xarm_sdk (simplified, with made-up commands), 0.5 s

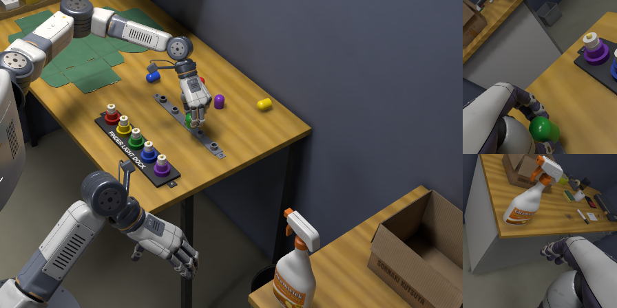R 565 -268 306, 0 0 -100, 100 0 0, 96, tips 15 -12 123, 21 106 124, 4 106 125, -13 107 122, -28 104 102. L 507 440 76, 1 1 -100, -60 80 0, 25, tips 14 -23 124, 24 -65 125, 6 -63 125, -10 -42 56, -22 -41 51. Base. Camera 747 -1085 1393, -5 73 -69, 99 12 5
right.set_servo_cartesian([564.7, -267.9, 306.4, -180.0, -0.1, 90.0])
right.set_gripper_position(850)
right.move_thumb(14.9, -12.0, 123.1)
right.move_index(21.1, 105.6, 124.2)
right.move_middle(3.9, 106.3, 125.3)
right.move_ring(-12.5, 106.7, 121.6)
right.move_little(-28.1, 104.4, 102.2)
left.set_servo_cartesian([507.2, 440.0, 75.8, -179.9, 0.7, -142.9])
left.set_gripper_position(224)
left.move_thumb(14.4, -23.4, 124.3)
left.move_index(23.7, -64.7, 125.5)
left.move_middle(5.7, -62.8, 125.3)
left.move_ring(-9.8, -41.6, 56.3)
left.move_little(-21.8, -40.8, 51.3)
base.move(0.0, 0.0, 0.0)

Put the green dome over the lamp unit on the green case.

right.set_servo_cartesian([564.6, -267.8, 306.6, -180.0, 0.0, 90.0])
left.set_servo_cartesian([396.6, 390.2, 108.6, -180.1, 0.1, -149.8])
left.set_gripper_position(93)
left.move_thumb(16.7, -48.9, 117.0)
left.move_index(21.8, -51.1, 121.3)
left.move_middle(5.4, -50.9, 119.8)
left.move_ring(-9.8, -42.6, 55.9)
left.move_little(-21.5, -41.2, 50.9)
